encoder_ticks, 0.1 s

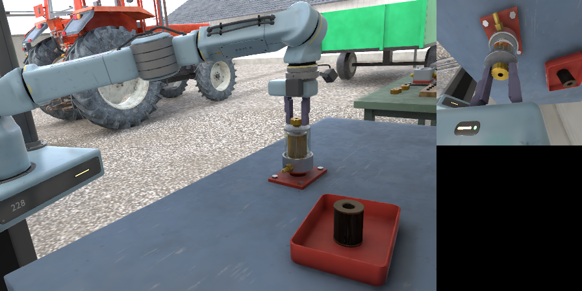R joints 142 -82 95 33 43 116 76, 717 285 141, 0 0 -100, 94 -34 0, 28. Torso joints 585. Base. Camera 850 -453 324, -41 86 -30, 91 40 -9
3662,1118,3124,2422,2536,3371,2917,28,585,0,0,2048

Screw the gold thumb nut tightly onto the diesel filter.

3651,1109,3080,2458,2555,3396,3183,0,583,0,0,2048
